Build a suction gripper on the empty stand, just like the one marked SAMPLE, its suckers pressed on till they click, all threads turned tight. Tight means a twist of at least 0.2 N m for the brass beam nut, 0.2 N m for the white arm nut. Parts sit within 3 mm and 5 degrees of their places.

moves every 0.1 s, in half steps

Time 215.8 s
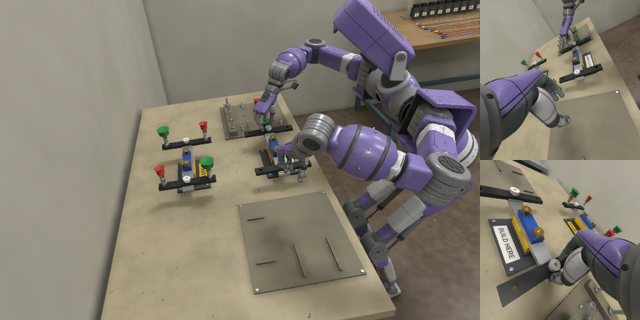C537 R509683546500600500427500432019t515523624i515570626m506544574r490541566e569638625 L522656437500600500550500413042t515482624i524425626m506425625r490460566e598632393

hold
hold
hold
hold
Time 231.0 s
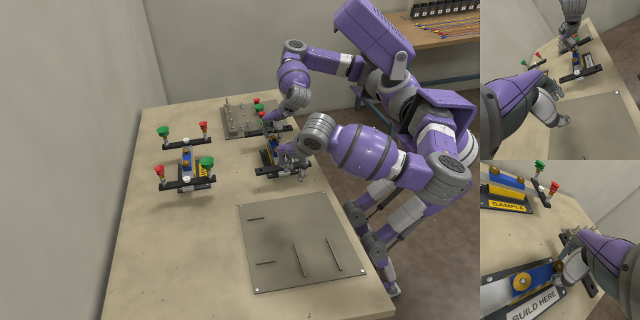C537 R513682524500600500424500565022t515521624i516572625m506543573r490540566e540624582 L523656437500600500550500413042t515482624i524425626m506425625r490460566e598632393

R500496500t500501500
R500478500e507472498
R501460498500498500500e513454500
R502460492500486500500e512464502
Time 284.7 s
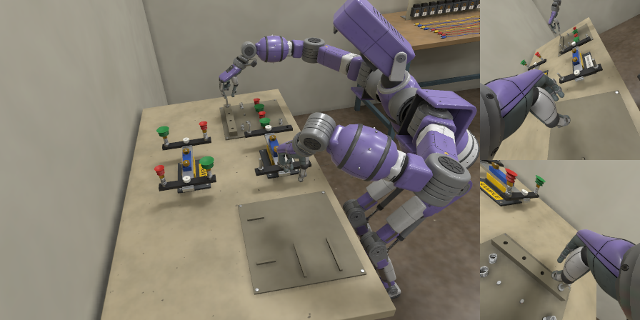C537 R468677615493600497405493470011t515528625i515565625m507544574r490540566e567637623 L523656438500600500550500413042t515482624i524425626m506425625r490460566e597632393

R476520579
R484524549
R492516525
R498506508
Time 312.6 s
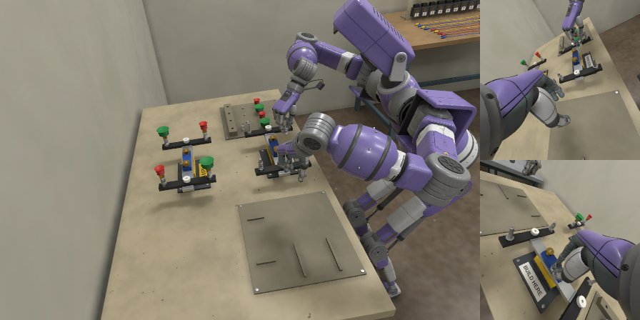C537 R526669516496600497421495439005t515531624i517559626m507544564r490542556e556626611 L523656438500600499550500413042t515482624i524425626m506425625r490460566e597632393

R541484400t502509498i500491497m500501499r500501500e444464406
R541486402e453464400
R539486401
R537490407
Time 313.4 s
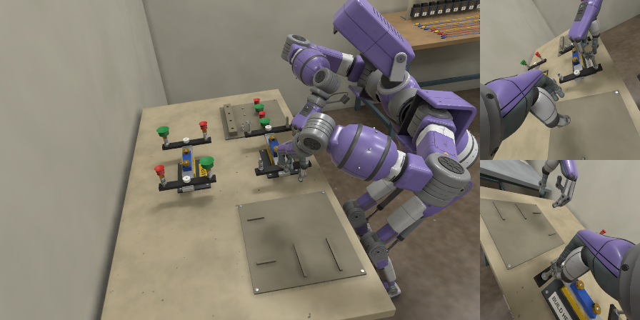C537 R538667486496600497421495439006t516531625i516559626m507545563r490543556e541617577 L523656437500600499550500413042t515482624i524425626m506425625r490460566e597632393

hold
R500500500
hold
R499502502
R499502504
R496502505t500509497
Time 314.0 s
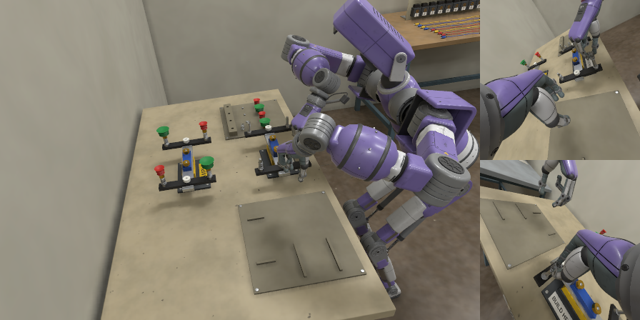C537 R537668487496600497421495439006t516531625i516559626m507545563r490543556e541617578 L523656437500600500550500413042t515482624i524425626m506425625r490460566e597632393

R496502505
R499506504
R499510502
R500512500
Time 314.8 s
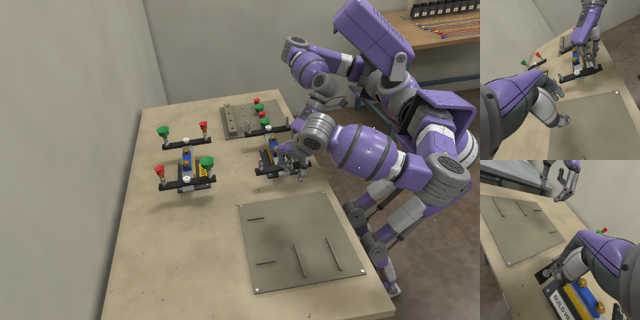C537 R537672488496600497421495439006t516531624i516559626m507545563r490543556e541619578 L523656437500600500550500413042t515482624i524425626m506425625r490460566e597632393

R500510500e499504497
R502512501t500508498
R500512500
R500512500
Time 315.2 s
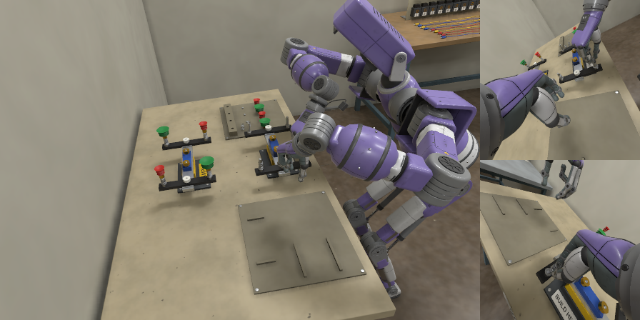C537 R537674488496600497421495439006t516531624i516559626m507545563r490543556e541620578 L523656437500600500550500413042t515482624i524425626m506425625r490460566e598632393

R500510500
R500510500
R500512500
R500512500
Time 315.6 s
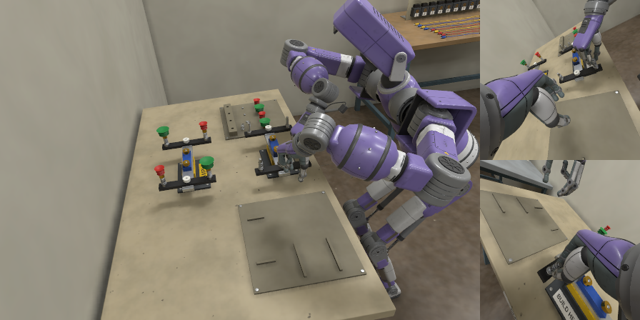C537 R537677488496600497421495439006t516531624i516559626m507545563r490543556e540622578 L523656437500600500550500413042t515482624i524425626m506425625r490460566e598632393

R500512500
R500512500
R500510500
hold
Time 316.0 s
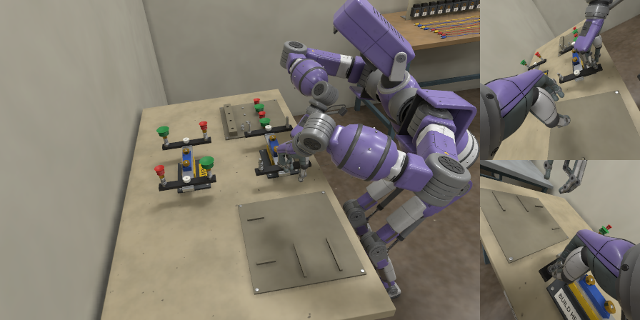C537 R537679488496600497421495439006t516531624i516559626m507545563r490543556e540623578 L523656437500600500550500413042t515482624i524425626m506425625r490460566e598632393

hold
hold
Rt499505499i501495498
Rt500501500i500499500
Rt500499500i500501500
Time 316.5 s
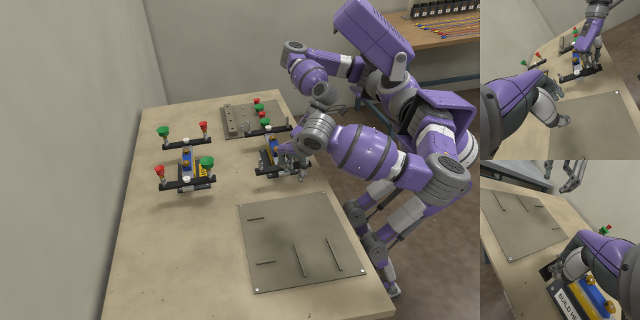C537 R537679488496600497421495439007t515530624i516560626m507545563r490543556e540623578 L523656437500600500550500413042t515482624i524425626m506425625r490460566e598632393

Rt501499500i500502500
Rt500498500i500502500
Rt500497500i499503500
Rt499493500i499508500m500500502r500499503
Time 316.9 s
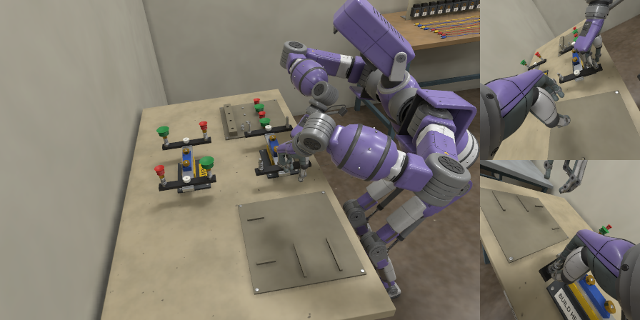C537 R537679488496600497421495439011t516528625i515562626m507545563r490543556e540623578 L523656437500600500550500413042t515482624i524425626m506425625r490460566e598632393

Rt499496500m500499506r500499505
Rt500499500m500499504r500499505
Rt500501500m500499507r500499506
Rm499501504r500499505
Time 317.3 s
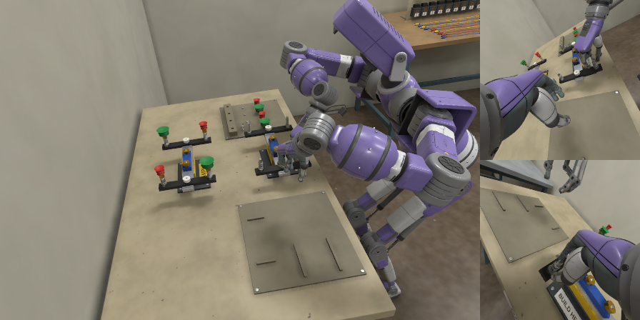C537 R537679488496600497421495439016t515525625i515569626m507544569r490541563e540623578 L523656437500600500550500413042t515482624i524425626m506425625r490460566e598632393

Rr500499504
Rm500500502
Rm500500502
hold
Rm500500502
hold
R500490500
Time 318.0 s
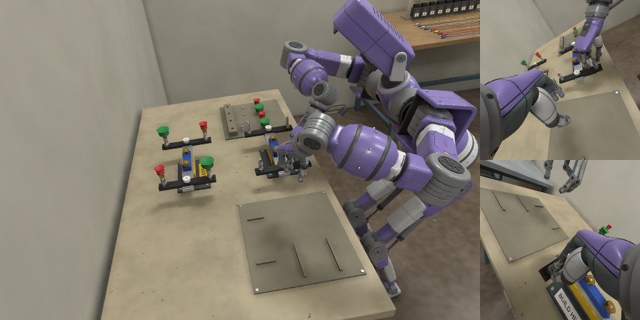C537 R537679488496600497421495439017t515525625i515569626m506544573r490541565e540623578 L523656437500600500550500413042t515482624i524425626m506425625r490460566e598632393

R500472500m500499501
R492460510500504500500
R483462534500510500500
R470476560500518500500e521486553
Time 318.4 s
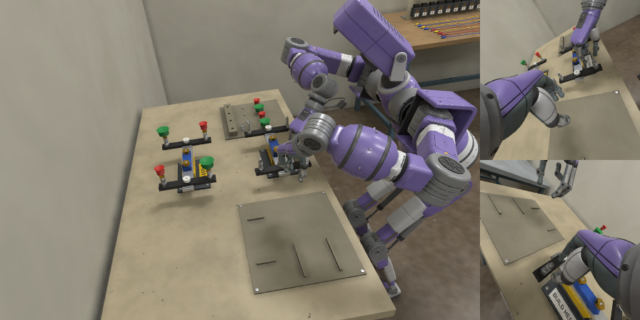C537 R535672491496600497419495442016t515525625i515569626m506543574r490541565e541620581 L523656437500600500550500413042t515482624i524425626m506425625r490460566e598632393

R462494578500524500500e524496567
R456506589502528501500e526508574
R453510592502530501500e528516574
R453508592500530500500e532518569
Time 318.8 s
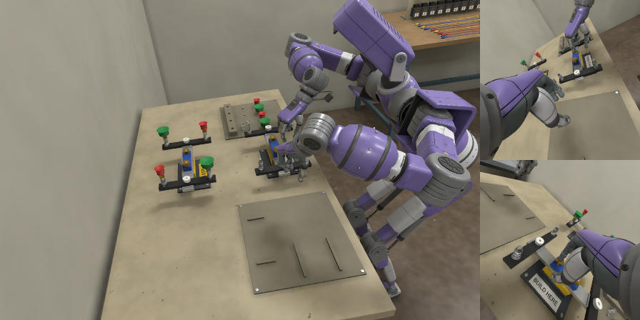C537 R526672509495600498409494459016t515525625i515569626m506543574r490541565e547621597 L523656437500600500550500413042t515482624i524425626m506425625r490460566e597632393

R453508592500528500500e535520566
R455510593502528501500e537518560
R455510593502530501500e538516557
R453510594500530500500e540516551
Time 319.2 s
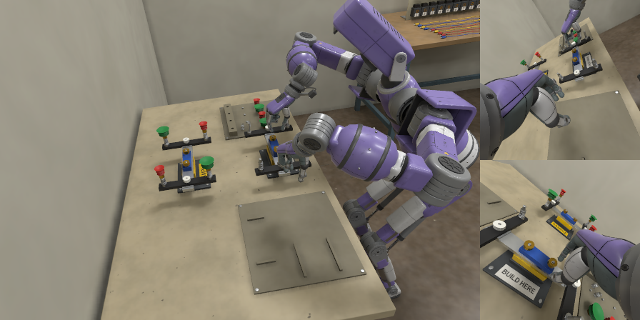C537 R517674529495600499402495479016t515525625i515569626m506543574r490541565e556625610 L523656437500600500550500413042t515482624i524425626m506425625r490460566e598632393

R453508592500528500500
R453510592502528501500
R454510590502528501500
R456516591500528500500
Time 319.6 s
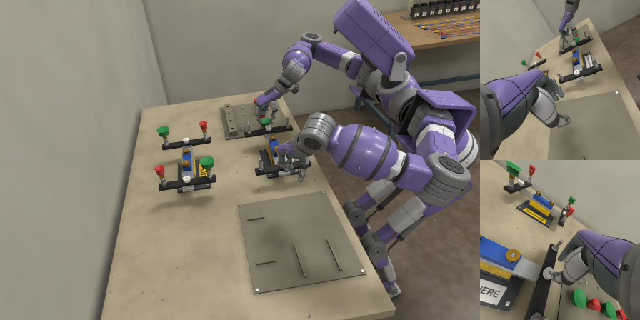C537 R507676549495600500400495500016t515525625i515569626m506543574r490541565e564630620 L523656437500600500550500413042t515482624i524425626m506425625r490460566e598632393

R456526591500528500500
R458534585502528501500e523512520
R458538583502528501500
R456536584500526500500
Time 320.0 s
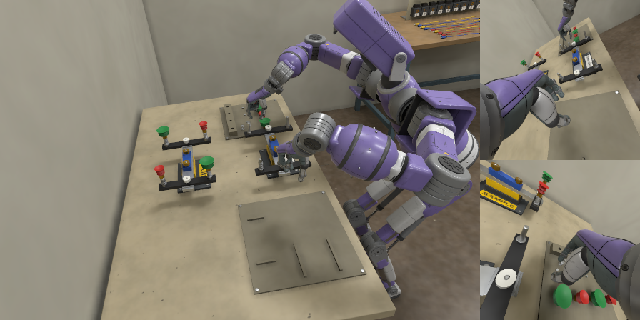C537 R497683569495600501402495521016t515525625i515569626m506543574r490541565e569634624 L523656437500600500550500413042t515482624i524425626m506425625r490460566e597632393

R458536585500526500500
R466534571501522503500
R478534548501516503500
R488528525500508500500
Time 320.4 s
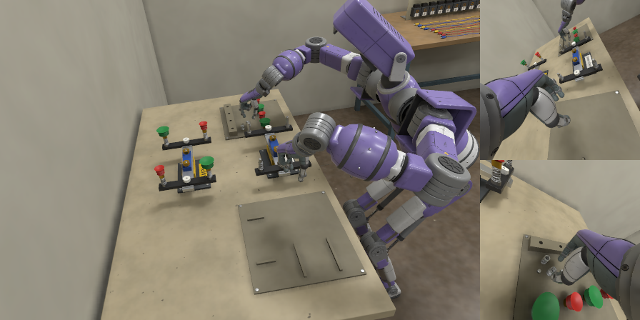C537 R490691584495600502407495537016t515525625i515569626m506543574r490541565e571637626 L523656438500600500550500413042t515482624i524425626m506425625r490460566e597632393

hold
R499504502
hold
hold
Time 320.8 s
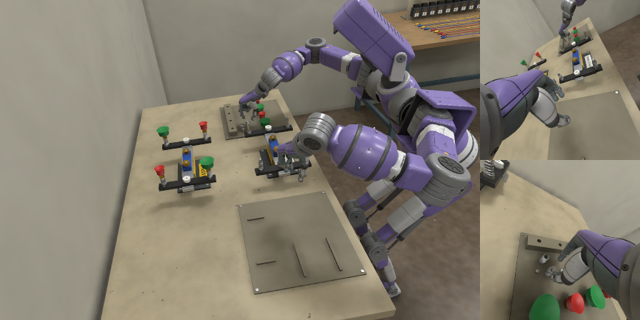C537 R490692585496600502407495538016t515525625i515569626m506543574r490541565e571638626 L523656437500600500550500413042t515482624i524425626m506425625r490460566e597632393

R499516497
R499532496499502502500
R501534496
R501526498e498502499
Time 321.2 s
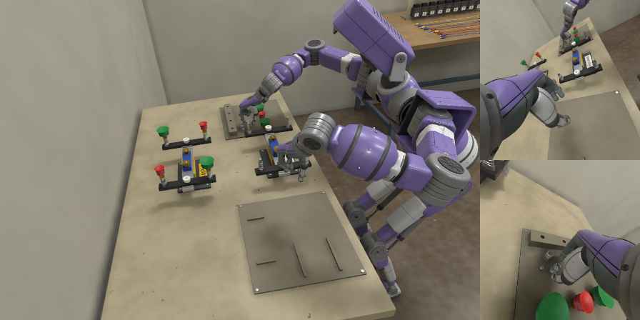C537 R490698584495600502408495538016t515525625i515569626m506543574r490541565e570640626 L523656437500600500550500413042t515482624i524425626m506425625r490460566e597632393

R500514500e500498500
Re500500500
hold
Rt500503500i500495500
Rt500506500i501493500
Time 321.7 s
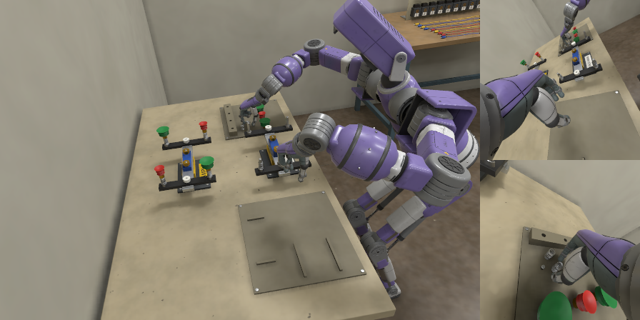C537 R489699584495600502408494538015t515526625i515568626m506543574r490541565e570639625 L523656437500600500550500413042t515482624i524425626m506425625r490460566e598632393

Ri501492500
Rt500505500i501492500
Rt500505500i501493500
Rt500501499i500496499
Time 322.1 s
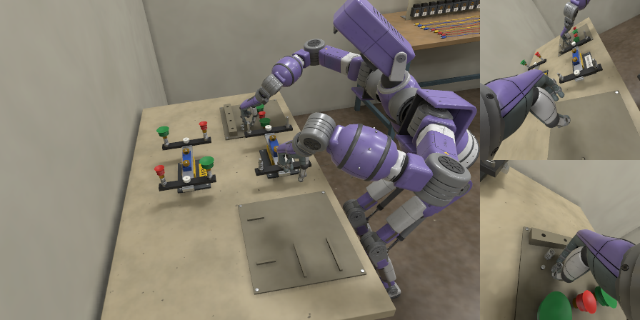C537 R489699584495600502408494538006t515531625i516561627m506543574r490541565e570639625 L523656437500600500550500413042t515482624i524425626m506425625r490460566e598632393

Rt500506498i501493497m500500499r500500499
Rt500509497i501490496m500500497r500500497
Rt501510497i501492497
Rt501510497m500500497r500500497
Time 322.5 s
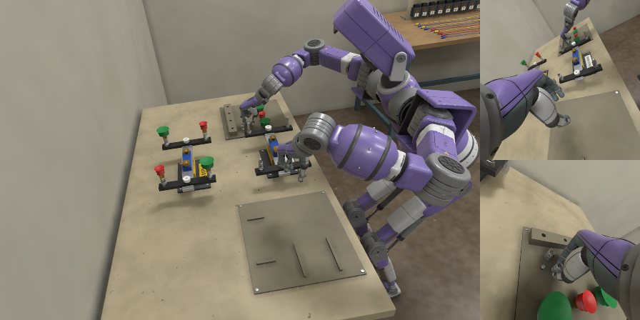C537 R489699584495600502408494538005t515531624i516559625m506543572r490541563e570639625 L523656437500600500550500413042t515482624i524425626m506425625r490460566e598632393

Ri501492498m500500497r500500497
Rm500500497
Rm500500497r500500497
R500496500
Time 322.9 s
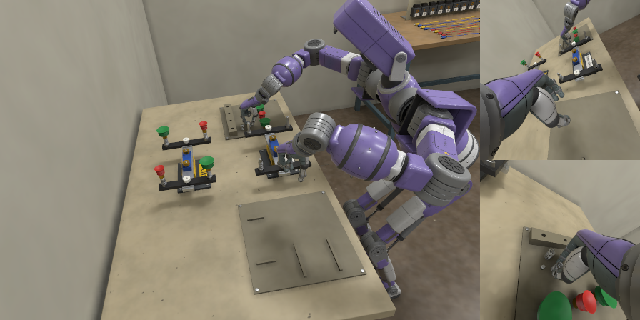C537 R489699584495600502408494538005t516532624i515560626m507544569r490541560e570639625 L523656437500600500550500413042t515482624i524425626m506425625r490460566e598632393

R501478496500498500500t500508498i502490497m500500497r500501497
R500458487500494500500
R500448466502482501500
R502444444500472500500m500500497r500501498
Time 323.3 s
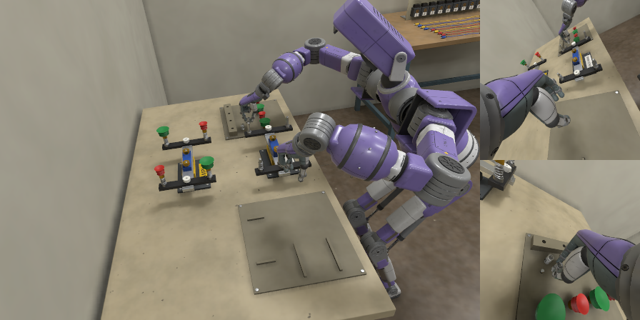C537 R490692581494600502405494532005t515532624i516559626m507544566r490542557e570638625 L523656438500600500550500413042t515482624i524425626m506425625r490460566e598632393

R501446433500468500500e485474487 Le500502500
R500446429500466500500
R502446429500466500500m500501499r500501500
R503448427500466500500
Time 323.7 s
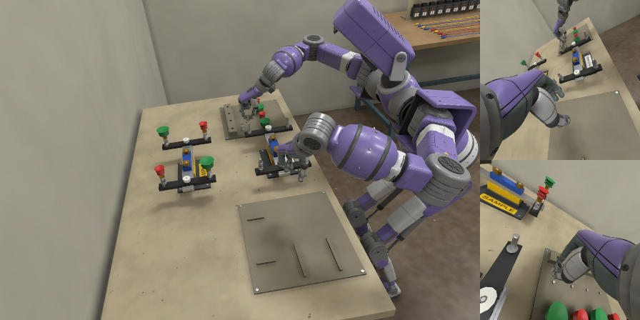C537 R490680566494600501401494508005t515532624i516559626m507544564r490543556e566633622 L523656437500600500550500413042t515482624i524425626m506425625r490460566e597632393

R502448429500464500500
R501448431498466499500
R501450431498466499500e479472474
R502460435500470500500
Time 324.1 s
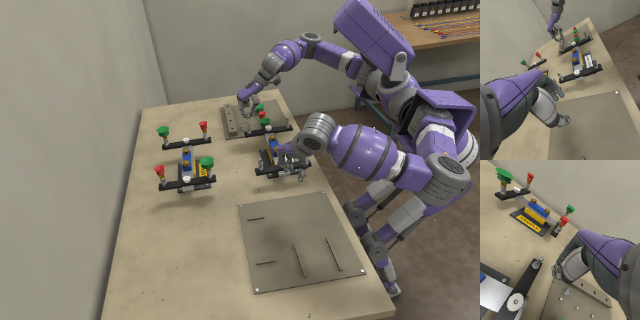C537 R490669550494600499402494482006t515532624i516559626m507545563r490543556e561628617 L523656437500600499550500413042t515482624i524425626m506425625r490460566e597632393

R502480450500476500500
R500504468500484500500
R500510487
hold
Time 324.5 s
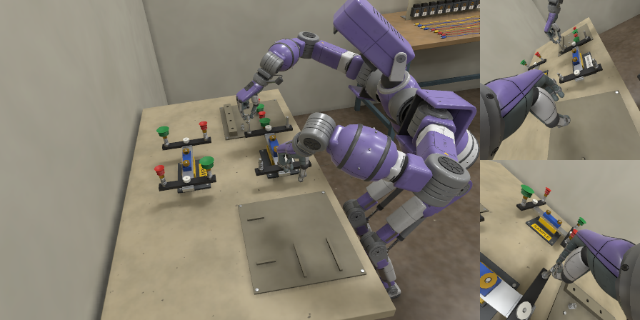C537 R490667543494600499405494470006t515532624i516559626m507545563r490543556e558627614 L523656438500600500550500413042t515482624i524425626m506425625r490460566e597632393

R500500500498500499500
hold
hold
hold
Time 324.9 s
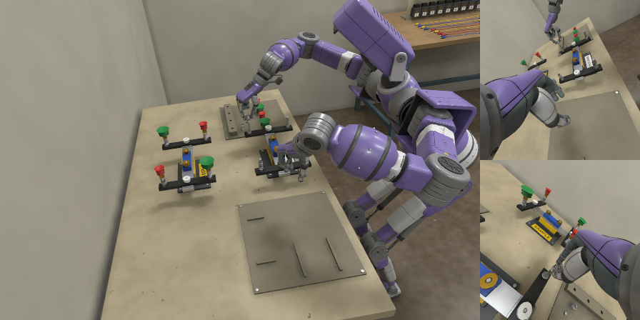C537 R490667543495600498405494470006t515532624i516559626m507545563r490543556e558627614 L523656437500600500550500413042t515482624i524425626m506425625r490460566e597632393

R501502498504500501500
R501502496508500502500
R499502496508500502500
R499504497508500502500
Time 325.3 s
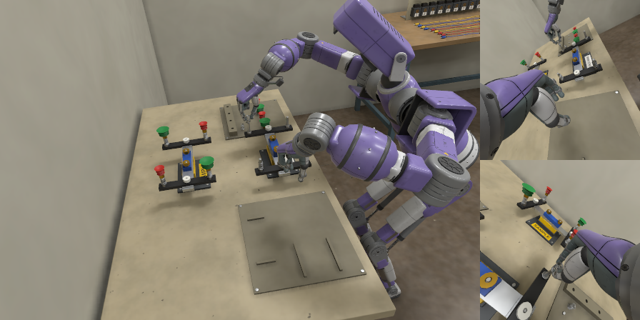C537 R490668542493600502405494469006t515532624i516559626m507545563r490543556e557626613 L523656437500600500550500413042t515482624i524425626m506425625r490460566e597633393

R500508500
R500510500
R500512500
R500512500
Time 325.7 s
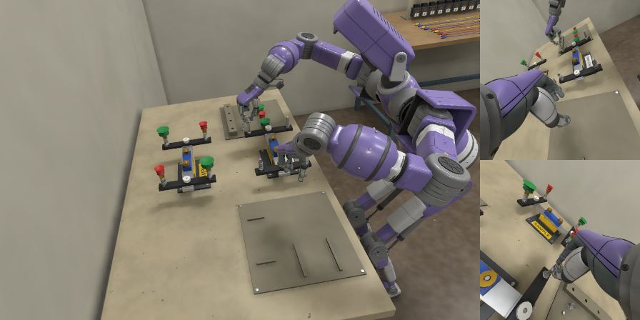C537 R490670542493600504405494469006t515532624i516559626m507545563r490543556e557627612 L523656437500600500550500413042t515482624i524425626m506425625r490460566e597633393

R500512500
R500512500
R502512501
R502512501
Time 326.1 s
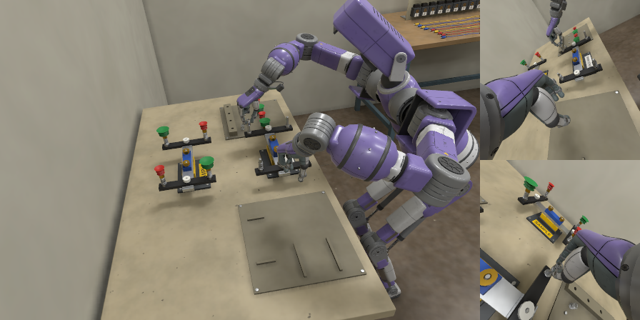C537 R490672542493600504405494469006t515532624i516559626m507545563r490543556e557628613 L523656437500600500550500413042t515482624i524425626m506425625r490460566e597633393

R500512500
R500510500
R500510500
R500512500t502508498
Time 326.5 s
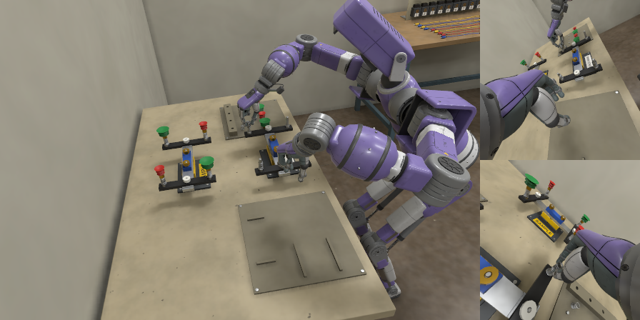C537 R490675542493600504405494469006t515532624i516559626m507545563r490543556e557629613 L523656437500600500550500413042t515482624i524425626m506425625r490460566e597633393

R500512500
R500512500
R500512500
R500510500
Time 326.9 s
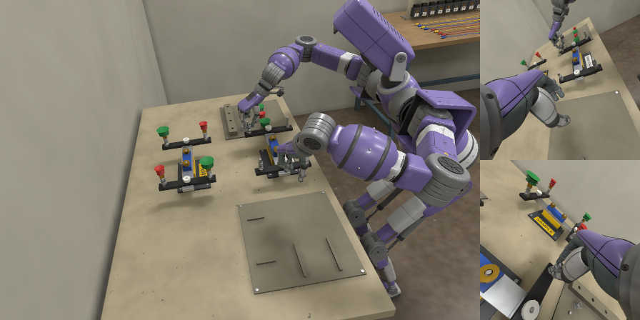C537 R490677542493600504405494469006t517531624i516559626m507545563r490543556e557630613 L523656437500600500550500413042t515482624i524425626m506425625r490460566e597633393

R500510500
R500510500
Rt499509498
hold
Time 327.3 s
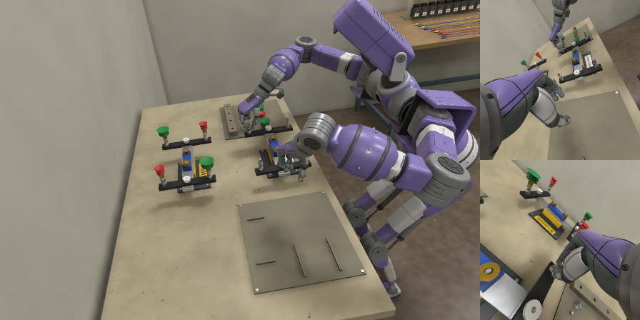C537 R490679542493600504405494469006t517531624i516559626m507545563r490543556e556631613 L523656437500600500550500413042t515482624i524425626m506425625r490460566e597633393

hold
Rt500505499i500495498
Rt501500500i500499500
Rt501499500i500501500
Rt500498500i500501500
Rt500498500i500502500
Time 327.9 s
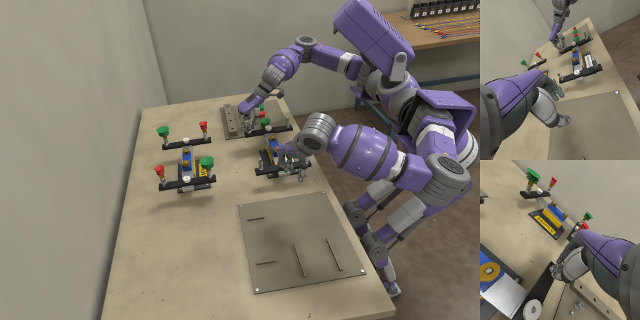C537 R490679542493600504405494469008t516529625i516561626m507545563r490543556e556631613 L523656437500600500550500413042t515482624i524425626m506425625r490460566e597633393

Rt500497500i500503500
Rt500494500i500508500m500499503r500499503
Rt499496500m500500504r500498506
Rt499498500m500497506r500497507
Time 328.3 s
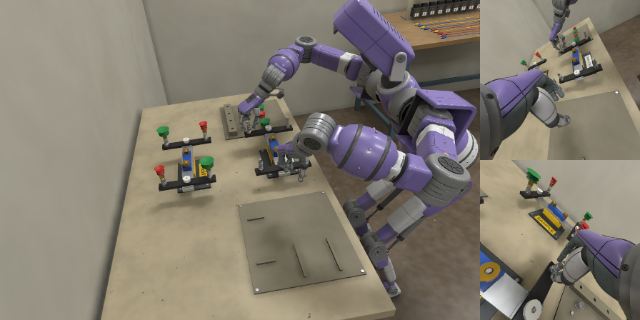C537 R490679542493600504405494469017t516525625i516568626m507544566r490542560e556631613 L523656437500600500550500413042t515482624i524425626m506425625r490460566e597633393

Ri499501500m500499507r500498506
Rm499500506r500499504
Rm500500503r500500503
Ri500499499m500501502
Rm500501502
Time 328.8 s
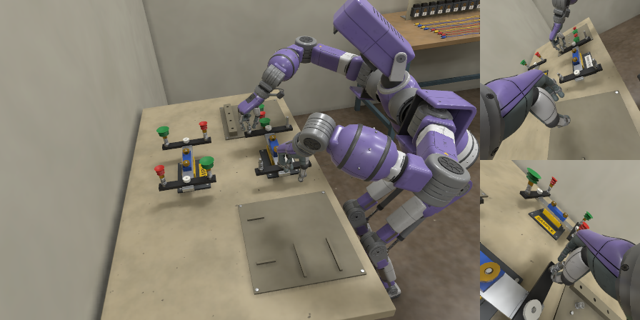C537 R490679542493600504405494469016t515525625i515568626m507543573r490540566e556631613 L523656437500600500550500413042t515482624i524425626m506425625r490460566e597633393

hold
R500490500
R500470500e503484499
R498460508500496500500e509480505
